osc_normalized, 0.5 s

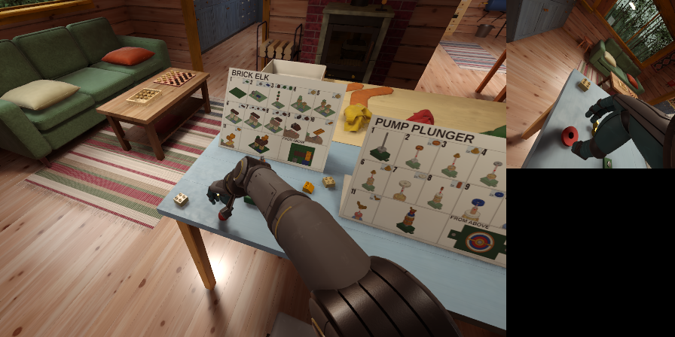R 333 413 832, 1 0 -100, 33 94 0, 43, tips 13 12 105, 20 67 105, 5 67 106. Base. Head 22 44. Camera 16 190 1341, 67 27 -69, 37 -93 0

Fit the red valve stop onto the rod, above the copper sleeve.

[-0.005, 0.001, -0.034, -0.005, -0.005, 0.008, -0.06, 0.000, 0.000, 0.000, 0.000, 0.000, 0.000, 0.000, 0.000, 0.000, 0.000, 0.000, 0.000, 0.000, 0.000]
